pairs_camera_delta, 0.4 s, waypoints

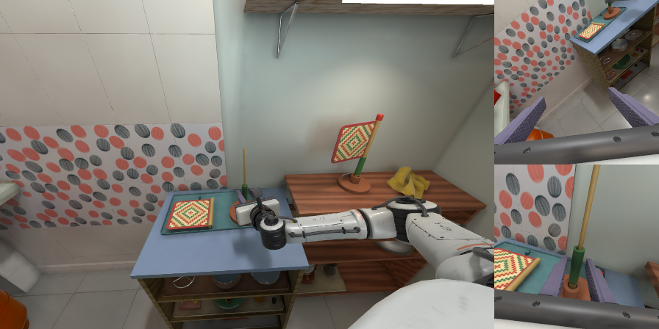R -9 107 681, -28 -23 93, 96 -17 24, 36. L -563 335 88, 12 4 99, 87 48 -13, 128. Head -32 33. Camera 1231, 0 -84 -54

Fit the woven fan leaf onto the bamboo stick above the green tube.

R: position x=+1 y=+1 z=-5 rotation rx=+0.3 ry=+0.0 rz=+0.0 grip=+7 | L: rotation rx=+0.0 ry=-0.1 rz=+0.0
